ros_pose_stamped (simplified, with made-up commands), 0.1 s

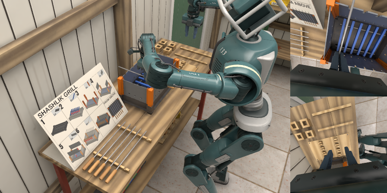R 308 -360 218, 0 0 -100, -97 24 0, 38. L 456 58 184, 1 1 -100, -25 -97 -1, 4. Base. Camera 161 1125 1041, 20 -72 -67, -96 -28 0
right_pose: {position: {x: 0.3078, y: -0.3604, z: 0.2180}, orientation: {x: 0.615, y: -0.789, z: -0.001, w: 0.001}}
right_gripper: {position: 0.0379}
left_pose: {position: {x: 0.4562, y: 0.0579, z: 0.1843}, orientation: {x: -0.992, y: 0.126, z: -0.002, w: 0.006}}
left_gripper: {position: 0.0040}
base: {forward: 0.0000, left: 0.0000, turn_left: 0.000}

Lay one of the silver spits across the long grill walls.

right_pose: {position: {x: 0.3077, y: -0.3602, z: 0.2181}, orientation: {x: 0.615, y: -0.789, z: -0.002, w: 0.001}}
left_pose: {position: {x: 0.4567, y: 0.0546, z: 0.1815}, orientation: {x: -0.992, y: 0.124, z: -0.004, w: 0.005}}
left_gripper: {position: 0.0005}
